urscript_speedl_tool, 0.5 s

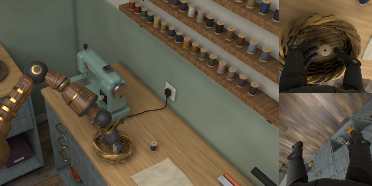R -14 1359 311, 0 100 0, 17 0 99, 126, tips 0 -75 145, 23 74 147, 0 74 147, -23 74 147. L -51 1272 1110, 23 96 17, 69 -3 -73, 44, tips 0 32 145, 23 -28 147, 0 -30 147, -23 -28 147. Camera 2202, 3 64 77, 100 -5 0

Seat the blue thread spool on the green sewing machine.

speedl(in_tool([0.002, 0.000, 0.000, 0.00, 0.00, 0.00]), a=5) # right
rq_move(0) # right
set_thumb([0.000, 0.000, 0.000]) # right
set_index([0.000, 0.000, 0.000]) # right
set_middle([0.000, 0.000, 0.000]) # right
set_ring([0.000, 0.000, 0.000]) # right
speedl(in_tool([0.013, 0.000, -0.039, 0.00, 0.00, 0.00]), a=5) # left
rq_move(104) # left
set_thumb([0.000, 0.031, 0.000]) # left
set_index([0.000, -0.033, -0.001]) # left
set_middle([0.000, -0.032, 0.000]) # left
set_ring([0.000, -0.033, -0.001]) # left
